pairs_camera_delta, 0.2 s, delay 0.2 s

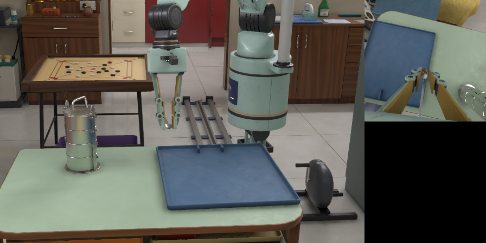R -45 1 1767, 3 99 13, -98 5 -18, 25. Base. Camera 785, 1 -94 -34

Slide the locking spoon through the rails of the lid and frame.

position x=-13 y=-1 z=-38 rotation rx=-0.4 ry=-16.4 rz=-6.2 grip=-25 | base forward=+0 left=+0 turn_left=+0.0
